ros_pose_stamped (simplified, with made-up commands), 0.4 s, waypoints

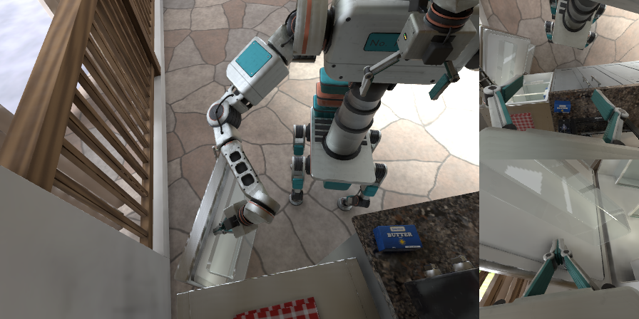R 606 -512 779, 11 -59 -80, 81 52 -28, 0. L 337 -60 1204, 0 0 -100, 0 100 0, 144. Camera 826 -338 1663, -50 -14 -85, -14 99 -7
right_pose: {position: {x: 0.6056, y: -0.5125, z: 0.7789}, orientation: {x: 0.416, y: 0.852, z: -0.256, w: 0.189}}
right_gripper: {position: 0.0000}
left_pose: {position: {x: 0.3372, y: -0.0596, z: 1.2042}, orientation: {x: 0.001, y: -1.000, z: 0.001, w: 0.001}}
left_gripper: {position: 0.1440}

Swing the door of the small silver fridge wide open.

right_pose: {position: {x: 0.5899, y: -0.5947, z: 0.7779}, orientation: {x: 0.376, y: 0.816, z: -0.360, w: 0.252}}
right_gripper: {position: 0.0003}
left_pose: {position: {x: 0.3377, y: -0.0587, z: 1.2041}, orientation: {x: 0.001, y: -1.000, z: 0.001, w: 0.000}}
